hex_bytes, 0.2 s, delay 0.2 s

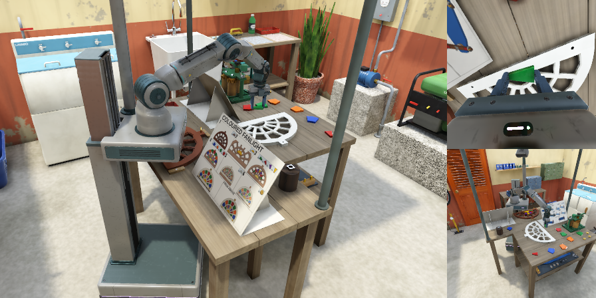R 210 772 1695, 1 100 0, 98 -1 21, 53. Base. Camera 870, 1 53 85, 100 -3 0

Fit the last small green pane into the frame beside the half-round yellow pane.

8008008008008008009DA6BB806789
